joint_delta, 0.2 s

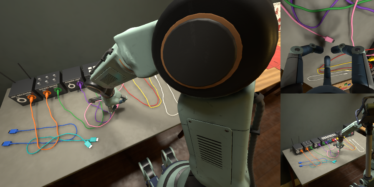R joints -28 13 113 -28 42 87, 410 162 59, 20 -15 -97, 76 -61 25, 23, tips 0 -19 133, 17 10 133, -17 10 133. Torso joints 166. Base. Camera 48 180 589, 56 -25 -79, -41 -91 0

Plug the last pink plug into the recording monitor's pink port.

R494504508499493509500t500500500i500500500m500501500 B500500500
